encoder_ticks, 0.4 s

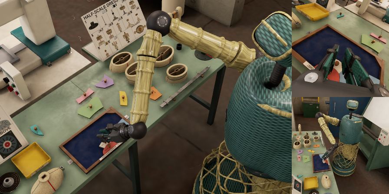R joints 116 2 52 107 55 74 128, 769 125 836, 78 -16 -61, -20 -98 0, 21. Torso joints 521. Camera 385 977 2176, 13 -64 -76, -99 -17 -2
3367,2076,2644,3271,2674,2888,3507,21,521

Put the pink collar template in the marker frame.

3379,2092,2649,3257,2713,2904,3497,58,521
